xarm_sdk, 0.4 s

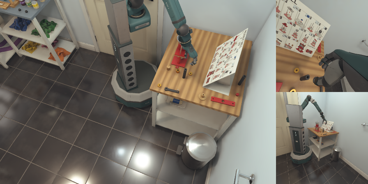R 222 -516 977, -4 13 -99, 27 -95 -14, 40, tips 15 19 124, 24 75 125, 6 74 125. Base. Camera -405 -1247 2125, 16 49 -86, 92 -40 -6
arm.set_servo_cartesian([222.0, -516.1, 977.0, -172.0, 0.0, 15.9])
arm.set_gripper_position(355)
arm.move_thumb(15.4, 19.3, 124.0)
arm.move_index(23.6, 74.5, 125.2)
arm.move_middle(6.3, 74.4, 125.5)
base.move(0.0, 0.0, 0.0)

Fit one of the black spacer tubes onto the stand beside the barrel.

arm.set_servo_cartesian([215.0, -509.9, 907.5, -172.0, 0.0, 15.4])
arm.set_gripper_position(356)
arm.move_thumb(15.5, 19.1, 124.0)
arm.move_middle(6.2, 74.1, 125.4)
